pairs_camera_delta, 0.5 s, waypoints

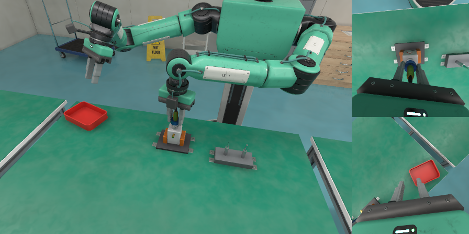R -296 -139 731, -34 88 34, -71 -47 53, 35. L -1 9 727, -4 78 63, 91 30 -30, 31. Camera 580, 4 -77 -63

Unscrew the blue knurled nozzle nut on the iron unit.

R: position x=+0 y=+0 z=+0 | L: position x=+0 y=-1 z=+0 rotation rx=+3.3 ry=-49.1 rz=-39.9 grip=-8
